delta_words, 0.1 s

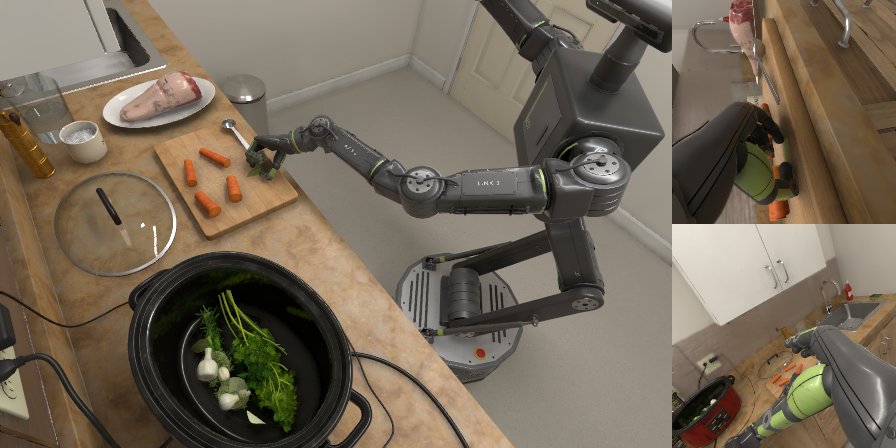R 304 296 873, -47 41 -78, -88 -21 42, 96, tips 15 -12 123, 21 106 124, 4 106 125, -13 107 122, -28 104 102. L -161 771 747, -56 64 -52, 72 6 -69, 14, tips 15 -25 106, 18 -66 108, 6 -43 74, -10 -41 66, -21 -39 60. Camera 1705, 6 79 61, 100 -7 0

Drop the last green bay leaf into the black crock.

R right 0 tipaway 0 L down 3 tipaway 0 close 4t502499501i500505500m500500500r500500500l500500499
